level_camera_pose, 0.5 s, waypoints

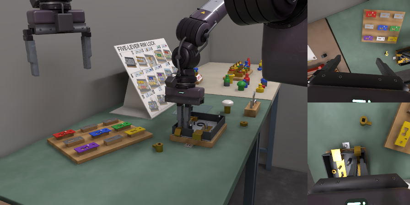R 84 319 835, -4 100 -9, -88 1 47, 8. L -207 99 643, 0 100 0, 77 0 64, 110. Base. Camera 1208, -1 28 96, 100 2 0
R521580459496600491412501547008 L448525411500600500577500564110 B500500500

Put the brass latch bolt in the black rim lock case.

R521581459495599489412500547000
